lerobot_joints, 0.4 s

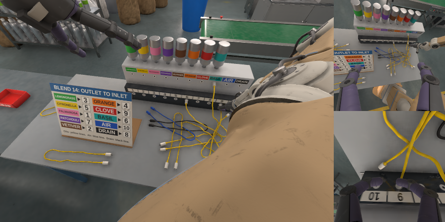R joints 35 93 -107 101 -2 -29 51, 163 -653 73, 26 -36 -90, 82 57 0, 27, tips 0 -22 130, 0 21 131. L joints 138 -10 -105 71 -35 41 -120, 364 -165 555, 11 -57 -81, -83 -51 25, 126, tips 0 75 146, 0 -74 147. Torso joints 664. Base. Head -45 52. Camera 66 -57 706, 43 -43 -79, -71 -71 0
{"right_j1.pos": 34.9, "right_j2.pos": 93.1, "right_j3.pos": -106.9, "right_j4.pos": 100.5, "right_j5.pos": -1.6, "right_j6.pos": -29.0, "right_j7.pos": 51.3, "right_grip.pos": 21, "right_thumb_x.pos": 0.0, "right_thumb_y.pos": -22.0, "right_thumb_z.pos": 130.3, "right_index_x.pos": 0.0, "right_index_y.pos": 21.4, "right_index_z.pos": 130.7, "left_j1.pos": 138.0, "left_j2.pos": -10.0, "left_j3.pos": -105.0, "left_j4.pos": 70.9, "left_j5.pos": -35.4, "left_j6.pos": 41.3, "left_j7.pos": -119.8, "left_grip.pos": 100, "left_thumb_x.pos": 0.0, "left_thumb_y.pos": 74.5, "left_thumb_z.pos": 146.0, "left_index_x.pos": 0.0, "left_index_y.pos": -74.1, "left_index_z.pos": 146.5, "t1.pos": 663.6, "forward.pos": 0.0, "left.pos": 0.0, "turn_left.pos": 0.0, "pan.pos": -45.0, "tilt.pos": 52.1}

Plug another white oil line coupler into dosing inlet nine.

{"right_j1.pos": 28.6, "right_j2.pos": 88.1, "right_j3.pos": -113.3, "right_j4.pos": 98.6, "right_j5.pos": 15.5, "right_j6.pos": -36.5, "right_j7.pos": 49.8, "right_grip.pos": 21, "right_thumb_x.pos": 0.0, "right_thumb_y.pos": -22.0, "right_thumb_z.pos": 130.3, "right_index_x.pos": 0.0, "right_index_y.pos": 22.0, "right_index_z.pos": 130.2, "left_j1.pos": 137.9, "left_j2.pos": -10.1, "left_j3.pos": -105.1, "left_j4.pos": 70.8, "left_j5.pos": -35.3, "left_j6.pos": 41.4, "left_j7.pos": -119.9, "left_grip.pos": 100, "left_thumb_x.pos": 0.0, "left_thumb_y.pos": 74.5, "left_thumb_z.pos": 146.0, "left_index_x.pos": 0.0, "left_index_y.pos": -74.1, "left_index_z.pos": 146.5, "t1.pos": 663.5, "forward.pos": 0.0, "left.pos": 0.0, "turn_left.pos": 0.0, "pan.pos": -45.0, "tilt.pos": 52.1}
